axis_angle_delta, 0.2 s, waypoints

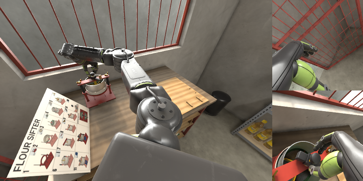R 541 -568 253, 1 -1 -100, -5 -100 1, 36, tips 15 21 125, 24 72 126, 6 72 125, -10 40 63, -21 39 57. L 375 344 415, 1 0 -100, -98 -17 -1, 96, tips 15 12 123, 21 -106 124, 4 -106 125, -13 -107 122, -28 -104 102. Base. Head -72 42. Camera 50 -79 642, 23 -71 -67, -95 -31 0

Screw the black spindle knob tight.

right position: -0.1 -0.1 0.0; rotation: 0.02 0.01 1.00 27.0; gripper: 3.6; thumb: 0.0 0.0 0.0; index: 0.0 0.0 0.0; middle: 0.0 0.0 0.0; ring: 0.0 0.0 0.3; little: 0.0 -0.1 0.1
left position: -0.1 -0.1 0.1; rotation: 0.58 -0.79 0.17 0.1
base: 0.0 0.0 0.0
head: 0.1 0.0
